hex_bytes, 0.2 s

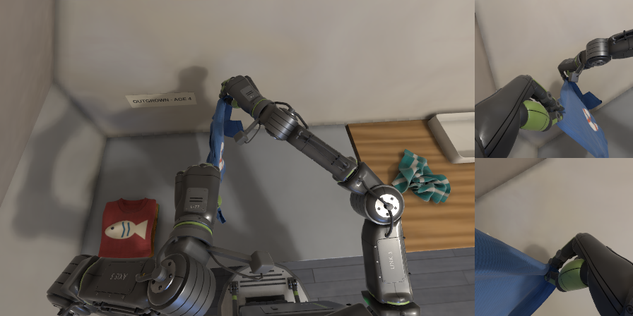R -37 517 482, -45 72 53, -44 -69 57, 0, tips 15 36 125, 22 50 126, 7 49 127, -12 47 121, -28 49 109. L -48 441 178, 1 86 51, -2 51 -86, 0, tips 16 -39 125, 23 -50 126, 7 -48 126, -13 -47 122, -27 -49 109. Base. Camera 920, 0 89 46, 100 0 0

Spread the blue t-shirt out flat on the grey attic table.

86A83782F7E37ED7E7FFF8008008008008008008008008008008008008008008008028247F58017EB7D4FFF800800800800800800800800800800800800800800800800800800
